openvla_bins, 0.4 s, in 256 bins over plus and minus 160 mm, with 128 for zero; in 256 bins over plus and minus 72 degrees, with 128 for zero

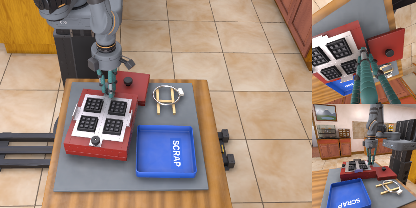R -172 -51 1327, -4 68 73, -32 -70 64, 26. Base. Camera 1895, 5 -68 -73

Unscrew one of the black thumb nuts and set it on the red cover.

128 128 128 132 70 66 33 128 128 128
